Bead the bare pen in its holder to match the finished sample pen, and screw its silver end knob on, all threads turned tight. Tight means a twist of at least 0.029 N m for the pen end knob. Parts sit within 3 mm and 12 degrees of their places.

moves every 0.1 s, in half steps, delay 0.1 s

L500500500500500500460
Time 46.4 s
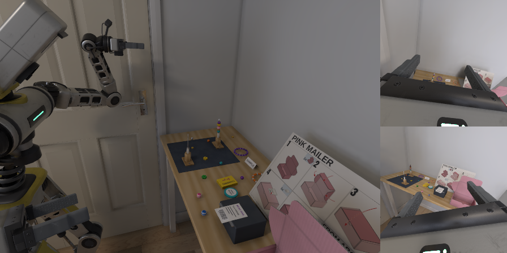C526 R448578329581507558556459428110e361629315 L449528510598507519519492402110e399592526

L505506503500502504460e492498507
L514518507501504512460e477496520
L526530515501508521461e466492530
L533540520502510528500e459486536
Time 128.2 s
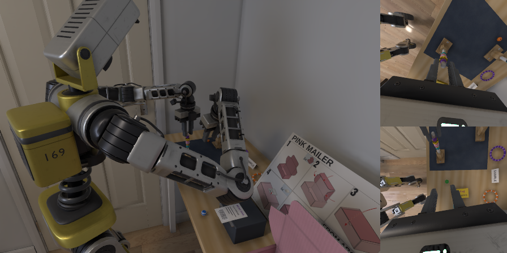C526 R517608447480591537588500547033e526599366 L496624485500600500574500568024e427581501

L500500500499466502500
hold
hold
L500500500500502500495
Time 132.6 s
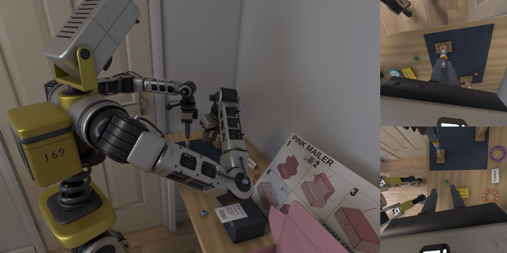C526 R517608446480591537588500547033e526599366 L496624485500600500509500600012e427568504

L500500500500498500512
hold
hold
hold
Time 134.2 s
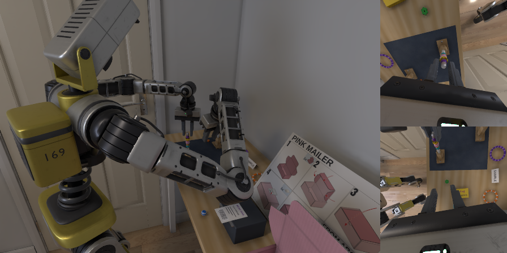C526 R517608447480591537588500547033e526599366 L496624485500600500400500496024e427571504

L500500500500392500500
L500500500500392500500
L500500500500392500500
L500500500500390500500
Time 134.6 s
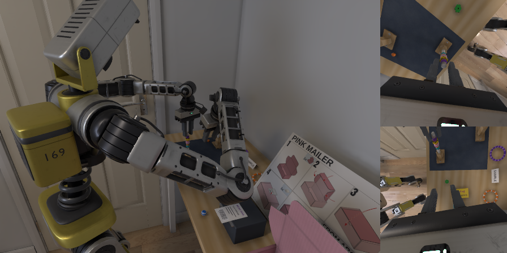C526 R517608447480591537588500547033e526599366 L496624485500600500436500423024e427573504

L500500500500390500500
L500500500502392501500
L500500500502392501500
L500500500500392500500e499514497
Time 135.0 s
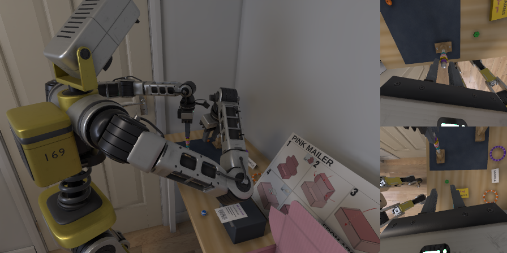C526 R517608447480591537588500547033e526599366 L496624485500600500514500401024e427574503

L500500500500392500500
L500502500500392500500
L500500500500392500500
L500500500500392500500
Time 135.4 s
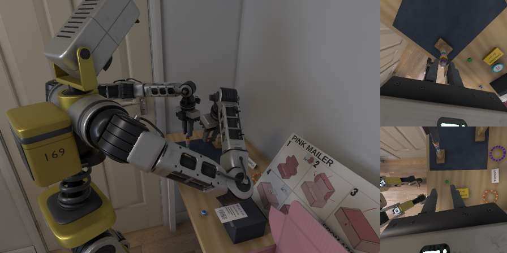C526 R517608447480591537588500547033e526599366 L497624485500600500582500443024e427577503

L500500500500390500500
L500500500500390500500
L501500498500392500500
L501500498499392502500
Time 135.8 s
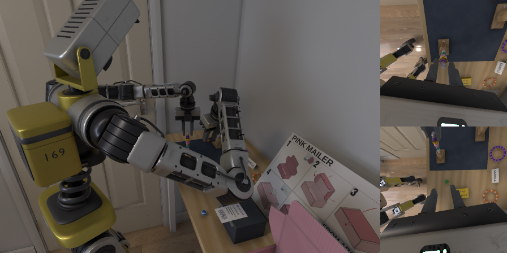C526 R517608447480591537588500547033e526599366 L496624485500600500599500513024e427579502

L500500500499396502500
L500500500500414500500
L498500499502438501500
L500500500502468501500
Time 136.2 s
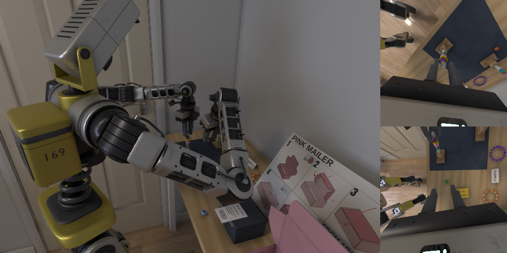C526 R517608447480591537588500547033e526599366 L497624485500600500563500578024e427581501

L500500500500490500500
hold
hold
L500500500500502500495
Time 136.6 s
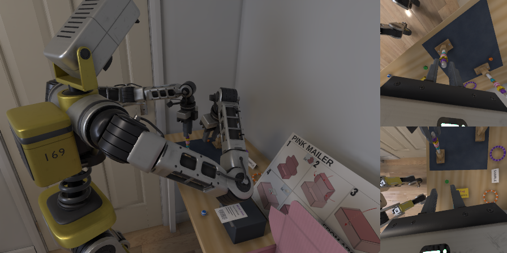C526 R517608447480591537588500547033e526599366 L496624485500600500551500586024e427582501

hold
L500500500500500500495
hold
L500500500500500500495
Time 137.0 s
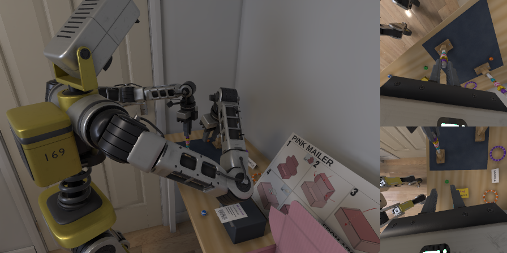C526 R517608447480591537588500547033e526599366 L496624485500600500551500586014e427582501

hold
L500500500500504500500
L500500500500522500500
L500500500500548500496
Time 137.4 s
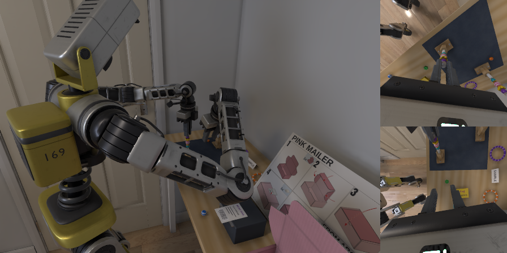C526 R517608447480591537588500547033e526599366 L496624485500600500552500585012e427582501

L500500500500576500500
L500500500500598500500
L500500500500606500500
L500500500498608499500
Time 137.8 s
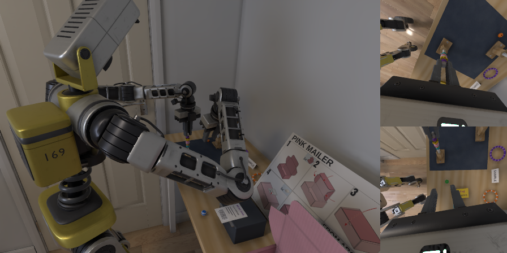C526 R517608447480591537588500547033e526599366 L496624485500600500593500536012e427579502

L500502500498608499500
L500502500500608500500
L500500500500608500500
L502502501500608500500
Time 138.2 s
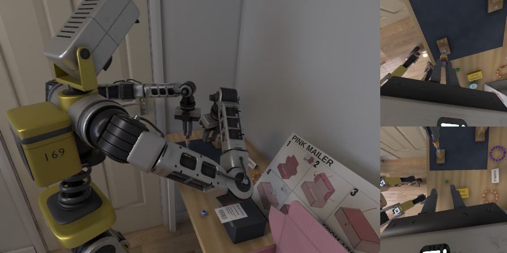C526 R517608446480591537588500547033e526599366 L496624485500600500594500465012e427577503

L502502501500610500500
L500502500498610499500
L500502500498608499500
L500502500500608500500
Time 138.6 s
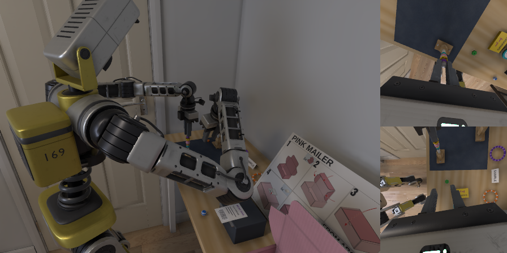C526 R517608446480591537588500547033e526599366 L497624485500600500537500407012e427574503

L500502500500608500500
L500502500498608499500
L500502500498608499500
L500502500500610500500
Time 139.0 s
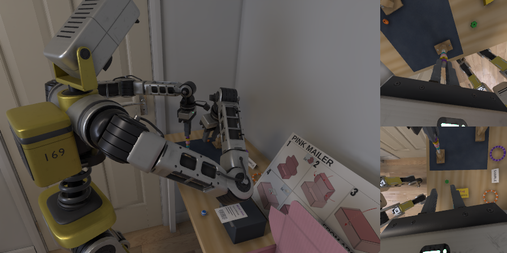C526 R517608446480591537588500547033e526599366 L496624485500600500448500415012e427572504

L500502500500610500500
L500502500500608500500
L500502500500608500500
L500502500500608500500
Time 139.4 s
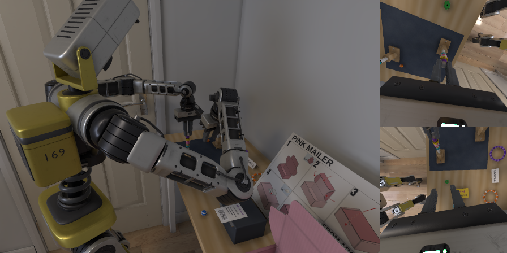C526 R517608446480591537588500547033e526599366 L496624485500600500402500481012e427571504

L500502500500608500500
L500502500500610500500
L500502500500610500500
L500502500499608502500
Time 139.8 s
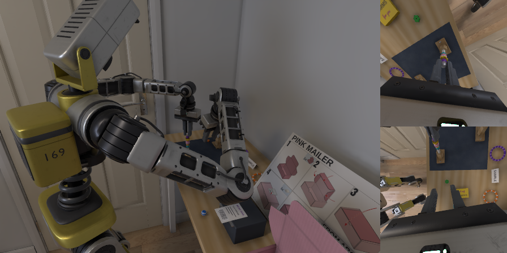C526 R517608446480591537588500547033e526599366 L496624485500600500414500552012e427570504

L500502500499608502500
L500502500500604500500
L500502500500586500500
L500502500500562500500
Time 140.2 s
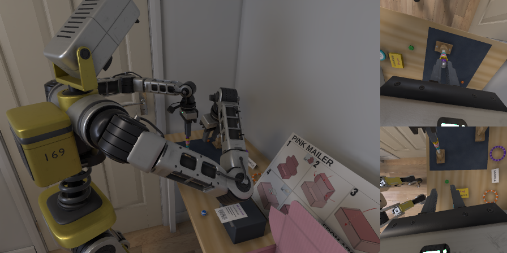C526 R517608446480591537588500547033e526599366 L496624485500600500479500598012e427569504

L500502500500532500500
L500502500500510500500
hold
hold
